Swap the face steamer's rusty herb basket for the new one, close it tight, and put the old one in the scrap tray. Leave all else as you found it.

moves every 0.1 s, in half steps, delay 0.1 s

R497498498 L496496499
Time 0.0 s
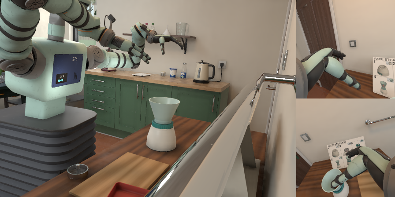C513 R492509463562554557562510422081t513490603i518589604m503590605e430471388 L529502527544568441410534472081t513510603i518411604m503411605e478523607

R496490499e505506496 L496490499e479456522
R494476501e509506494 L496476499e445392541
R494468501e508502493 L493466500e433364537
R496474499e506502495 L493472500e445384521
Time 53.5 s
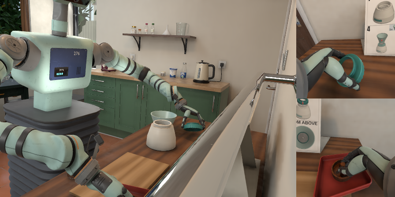C513 R493594376549577542565500424011t513525605i517550606m503548605e384548388 L559590509501579438400500499081t511512602i519412604m504414605e496541597

R498454503t500490500i500512499m500512500
R494442505500498500500i500511499m500512500 Lt502487504
R487440510496494502500t500495500e488474486
R469448532486482505500i501503500
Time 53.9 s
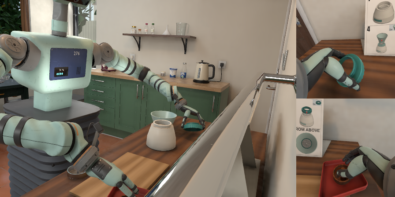C513 R491583377548578541566499425033t513516605i517562605m503562605e381543386 L559590509501579438400500499081t512513602i519412604m504414605e496540598

R447462555477468508500
R436478567472460511500
R430488570469456515500
R428494574468454516500
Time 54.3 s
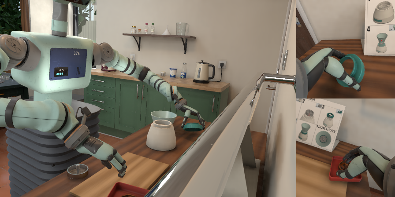C513 R478578390531589534584491447035t513516605i518563605m503563605e371534382 L559590509501579438400500499081t512513602i519412604m504414605e496540598

R428498576468454516500
R428498576469454515500
R428498576469454515500
R430504575469454515500
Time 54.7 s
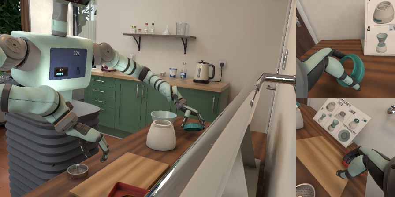C513 R464578403514597520597491475035t513516605i518563605m503563605e366526381 L559590509501579438400500499081t512513602i519412604m504414605e496541597

R433510570471456516500
R447516555479466512500
R463522540487478508500
R478520523492488504500
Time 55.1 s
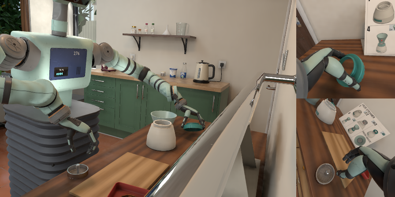C513 R451582417502600502600498505035t513516605i518563605m503563605e363522380 L559590509501579438400500499081t512513602i519412605m504414605e496541597

R486514512496494502500
R492506507499496502500
Lt502485503i498504501m500504500
R497498500
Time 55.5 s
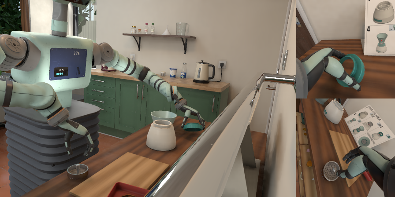C513 R449584418501600500600499509035t513516605i518563605m503563605e363523380 L559590509501579438400500499081t512512603i518412605m504414605e496541597

hold
hold
R499498502
R499500502 Lt499488503m501505501
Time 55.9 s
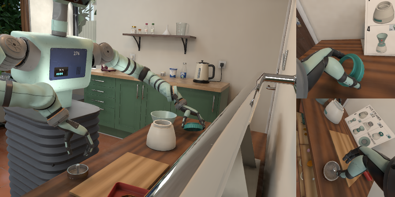C513 R449585418500600500600500509035t513516605i518563605m503563605e363523380 L559590509501579438400500499081t514510603i518411604m503413605e496541597

R499512502
R497526500499500502500
R497532500
R498530503
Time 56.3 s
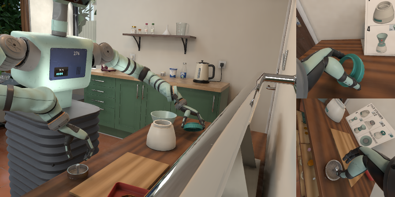C513 R449590418500600500600500509035t513516605i518563605m503563605e364526381 L559590509501579438400500499081t513512603i518411604m503414606e496541597

R496524502
R497518500 Lt499486503
R499516502
R499514502
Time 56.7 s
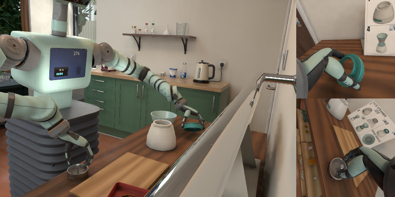C513 R449595419500600500600500509035t513516605i518563605m503563605e364530382 L559590509501579438400500499081t512511603i518411604m503414606e496541597

hold
R498500499
hold
hold
Rt500504500i500497500m500497500
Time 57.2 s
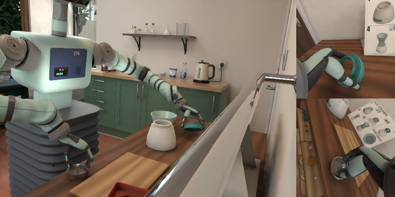C513 R449596418500600500600500509034t513516605i518563605m503563605e364531382 L559590509501579438400500499081t512511603i518411604m503414606e496541597

Rt500506500i500495500m500495500
Rt500506500i500495500
Rt500505500i500495500m500495500
Rt500505500i500495500m500495500
Rt499504500i500495500m500495500
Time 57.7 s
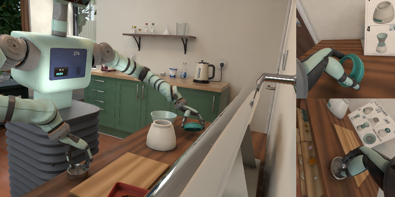C513 R449596418500600500600500509023t513522605i518557605m503558605e364531382 L559590509501579438400500499081t512511603i518411604m503414606e496541597

Rt499504500i500495500m500495500
Rt500505500i500495500m500495500
Rt500505500i500495500m500495500
Rt500506500i500495500m500495500
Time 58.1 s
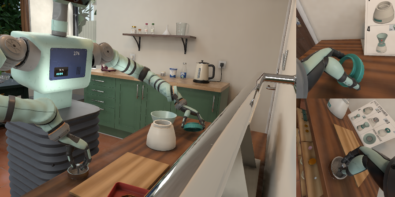C513 R449596418500600500600500509011t513527605i518551605m503551605e364531382 L559590509501579438400500499081t512511603i518411604m503414606e496541597

Rt500500499i500499500m500495500
Rt500503499i500498499m500499500
Rt501508498i499495498m501499499
Rt501513497i499493498m501498499
R499496502t501511497i499494498m500498498
R499490502m500497498
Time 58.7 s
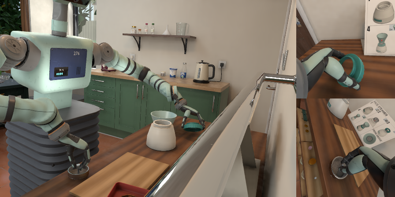C513 R449596419500600500600500509007t513529605i518549606m504548606e364531382 L559590509501579438400500499081t512511603i518411604m503414606e496541597

R499482502i500493498
R497472500
R497464500
R499464502
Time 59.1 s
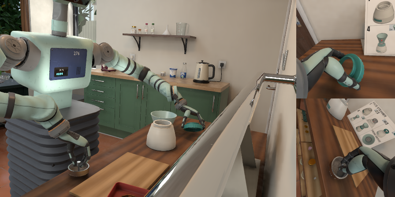C513 R449593419500600500600500509006t513530605i518549606m503548605e364528381 L559590509501579438400500499081t512511603i518411604m503414606e496541597

R497470500
R497478500
R499486502i499493497
R500492500t501510496m500496498 Li500505501
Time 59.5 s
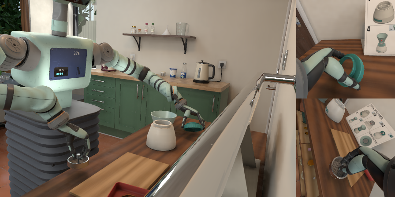C513 R449587419500600500600500509006t513530605i518549606m503549605e363524381 L559590509501579438400500499081t512511603i518411604m503414606e496541597

hold
hold
R497496500t501511497
hold
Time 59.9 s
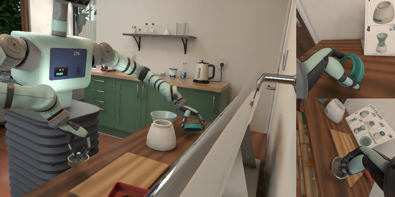C513 R449586419500600500600500509006t513530604i518548605m503548605e364524380 L559590509501579438400500499081t512511603i518411604m503414606e496541597

Ri499493498
R499494502
R507480508
R516460515500502500500
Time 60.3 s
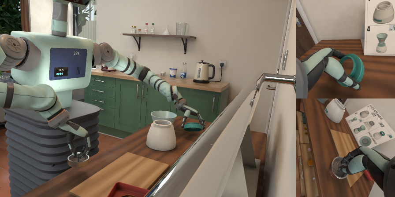C513 R449586419500600500600500509006t513530605i518549606m503548605e364524380 L559590509501579438400500499081t512511603i518411604m503414606e496541597

R529438524
R538424533500502500500
R544424538
R548432543500502500500
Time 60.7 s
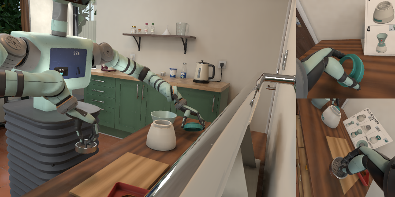C513 R455574423500600500600500507006t513530605i518549606m503548605e372521379 L559590509501579438400500499081t512511603i518411604m503414606e496541597

R554446548500504500500
R559462554501506498500
R563476559e605496523
R565486563500504500500e607480527
